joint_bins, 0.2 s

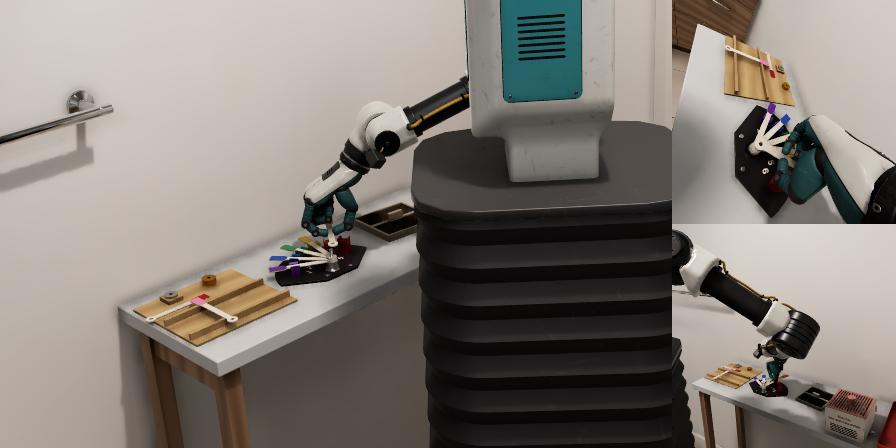R joints -30 55 102 48 -31 2, 326 -455 49, 0 0 -100, 99 17 0, 0, tips 18 35 106, 19 57 108, 6 44 68, -10 41 61, -21 40 55. Torso joints 445. Base. Camera 80 1389 840, 12 -92 -38, -99 -9 -9

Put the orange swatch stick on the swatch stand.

131 124 125 128 126 126 0 128 128 128 128 128 128 128 128 128 128 128 128 128 128 128 128 128 128 128
